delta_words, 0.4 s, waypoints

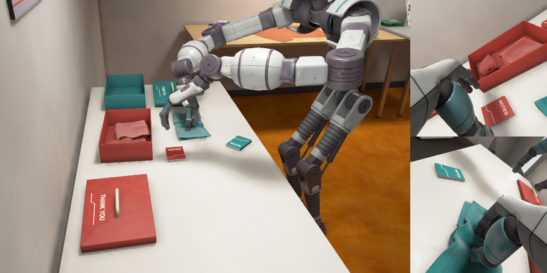R -54 764 1579, 0 100 -3, 18 -2 -98, 30, tips 21 33 153, 29 83 155, 6 84 154. L -79 641 1321, 0 100 0, 98 0 22, 93, tips 21 -1 153, 30 -114 155, 6 -115 155. Base. Camera 789, 1 47 88, 100 -2 0

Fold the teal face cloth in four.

R down 4 tipaway 0 close 22t502517496i500489497m500493498 L left 1 tipaway 0 open 1t500500500i500500500m500500500 B500500500
